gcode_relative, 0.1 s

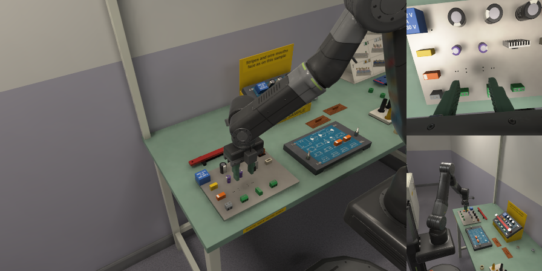R 393 330 70, 0 -1 -100, -2 -100 1, 43. Base. Camera -99 684 693, 72 -33 -61, -48 -88 -8

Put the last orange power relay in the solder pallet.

G91 G1 X1.1 Y22.1 Z-5.5
